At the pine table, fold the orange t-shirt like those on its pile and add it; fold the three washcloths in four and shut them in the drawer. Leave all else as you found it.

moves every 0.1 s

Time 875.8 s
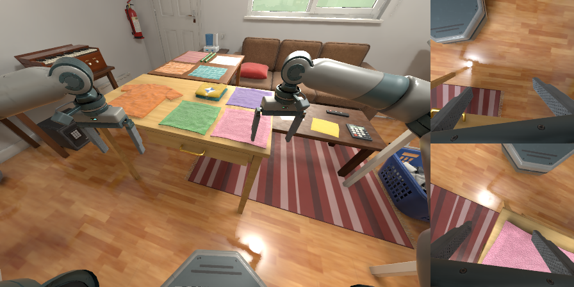C545 R554600352500600500400500505128e627544310 L414600336500600500400500504128e346545286 E502545

R500499499 L500499499
R500497499 L501497499
R500492499e499494501 L501492499e501494502
R501485499e499487501 L501485499e501486502
R501478499e499479501 L500477499e501478501
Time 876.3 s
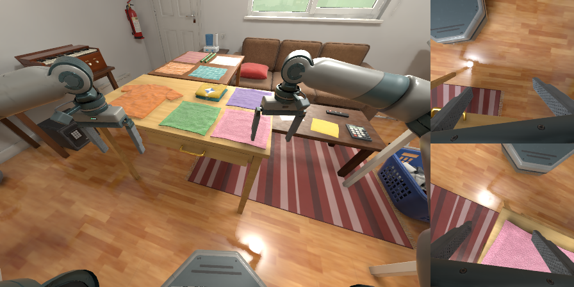C545 R554600352500600500400500505128e627544310 L414599336500600500400500504128e346545286 E502545

R501472499e499475501 L500471499e501475502
R500469499e499472501 L500468499e501473502
R500468499e499472501 L501468499e501472502
R500469499e499472501 L501469499e501471502
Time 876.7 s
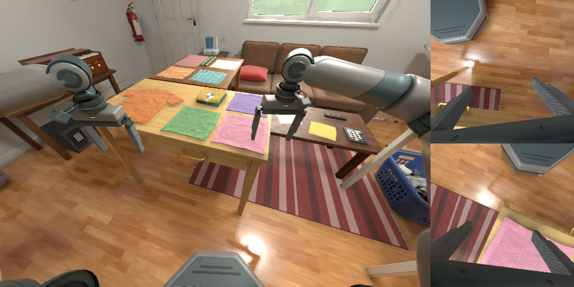C545 R554599352500600500400500505128e627544310 L414598336500600500400500504128e346544287 E502545

R501471499e499473501 L501471499e501472502
R501471499e499472501 L500470499e501472502
R501470499e499472501 L500470499e501472502
R500470499e499472501 L500470499e501471501
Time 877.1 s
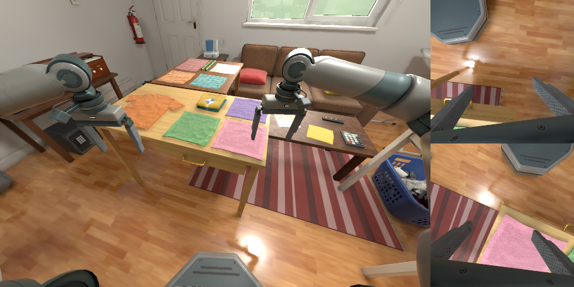C545 R554598352500600500400500505128e627544310 L414598336500600500400500504128e346544286 E502545

R500472499e499474501 L501472499e501473502
R500473499e499474501 L501473499e501473502
R501473499e499473501 L501472499e501473502
R501474499e500474501 L500473499e501473501
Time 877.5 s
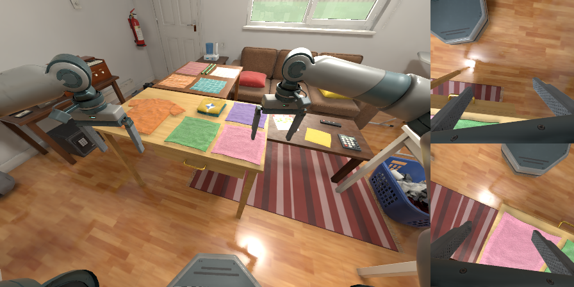C545 R554598352500600500400500505128e627544310 L414598336500600500400500504128e346544286 E502545

R501478499e500477500 L500478499e500475501
R500485499e500484501 L500485499e501483501
R500493499 L501493499
hold
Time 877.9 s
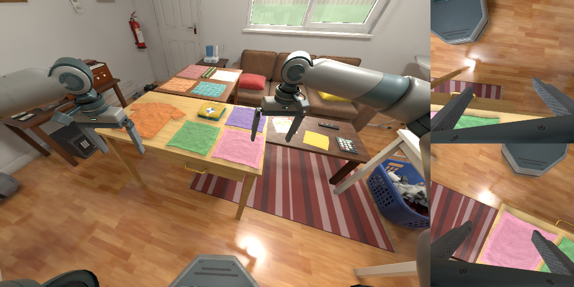C545 R554600352500600500400500505128e627544310 L414600336500600500400500504128e346545286 E502545

hold
hold
hold
B501501500
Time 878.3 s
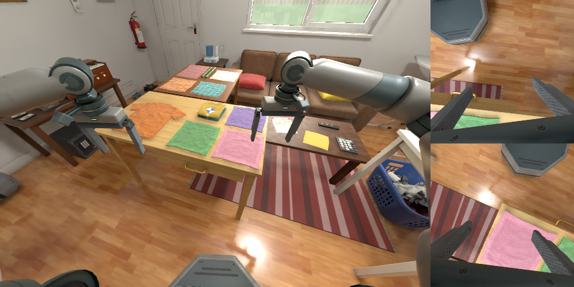C545 R554600352500600500400500505128e627544310 L414600336500600500400500504128e346545286 E502545

B502504499
B505509498
B508515496
B511520495
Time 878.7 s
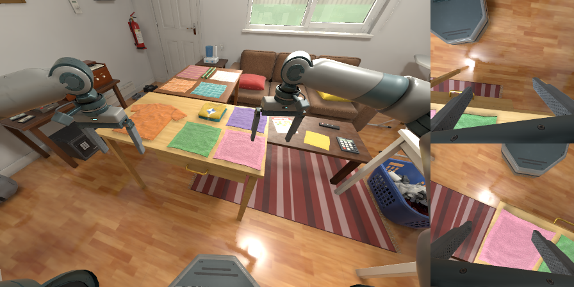C545 R553600352499600500400499505128e627544310 L414600336500600500400500504128e346545286 E502545

B514525494
B517530494
B519534492
B521538491
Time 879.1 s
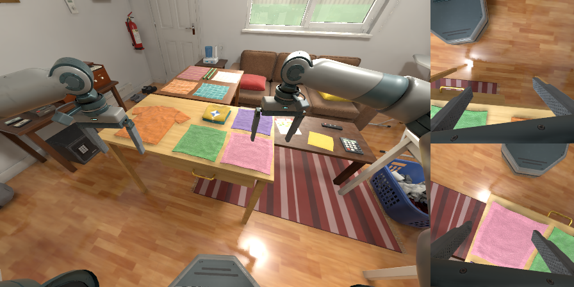C545 R553600352499600500400499505128e626544310 L414600336500600500400500504128e346545287 E502545

B524542490
B526546489
B528549488
B530553488
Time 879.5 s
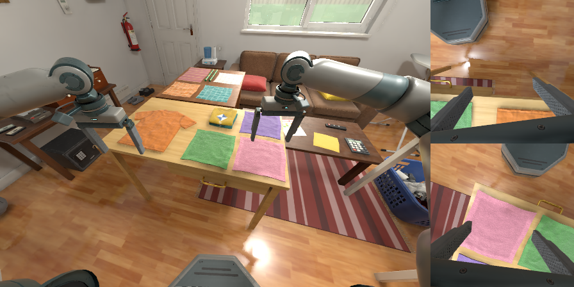C545 R553600352499600500400499505128e629544309 L414600336500600500400500504128e348545284 E502545

B532555487
B533558486
B534560486
B535562485
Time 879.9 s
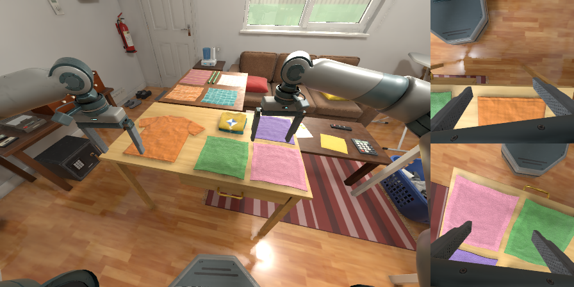C545 R553600352499600500400499505128e626544310 L414600336500600500400500504128e346545287 E502545

B536562485
B536563485
R501499499 B536564485
B536564485
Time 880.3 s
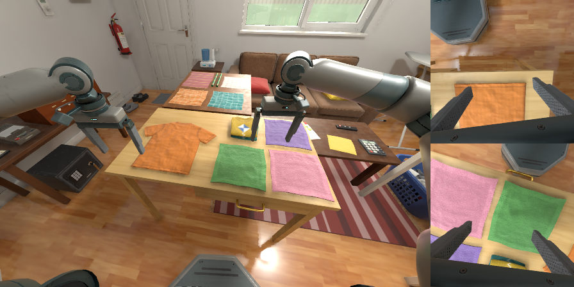C545 R553600352500600500400500505128e627544310 L414600336500600500400500504128e346545286 E502545

B536564485
B536563485
B536561485
B534559486
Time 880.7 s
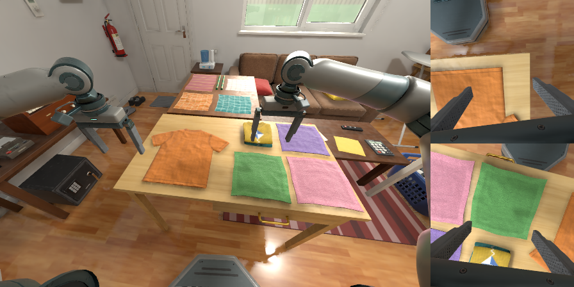C545 R554600352500600500400500505128e630544309 L414600336500600500400500504128e349545284 E502545

B533557486
B531555487
B530552488
B528549488
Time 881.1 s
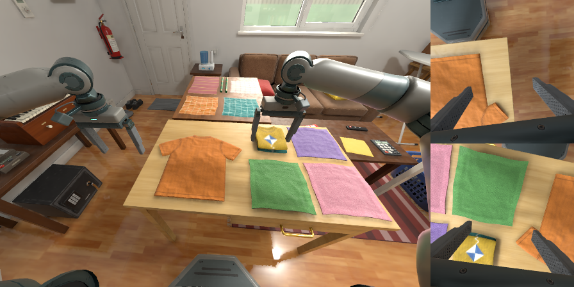C545 R554600352500600500400500505128e627544310 L414600336500600500400500504128e346545286 E502545

B526546489
B523542490
B521538491
B519533492
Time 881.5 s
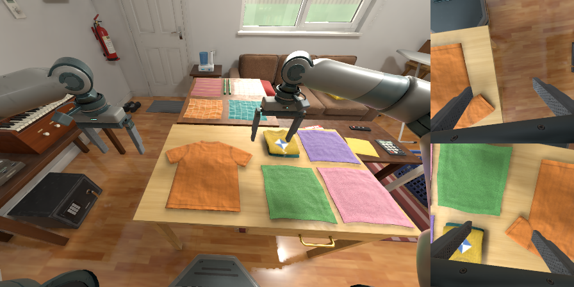C545 R554600352500600500400500505128e627544310 L414600336500600500400500504128e346545286 E502545

B516529493
B513524494
B510519496
B508514497
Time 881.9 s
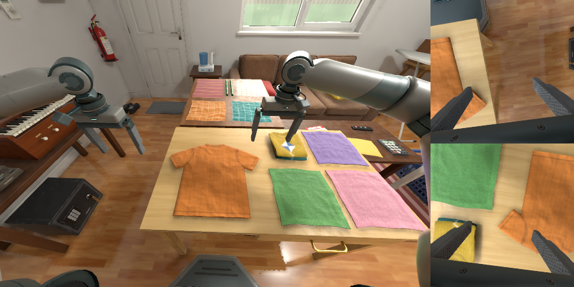C545 R554600352500600500400500505128e628544309 L414600336500600500400500504128e347545286 E502545

B505509498
hold
hold
hold
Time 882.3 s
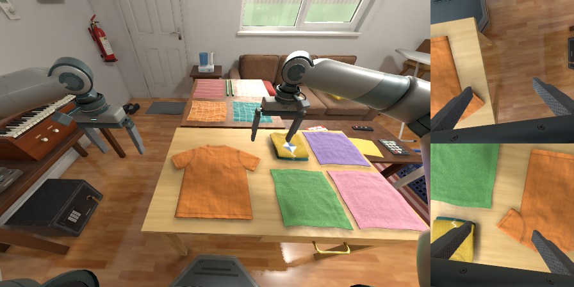C545 R554600352500600500400500505128e627544310 L414600336500600500400500504128e346545286 E502545

E499506
E496524
E492544
E490552
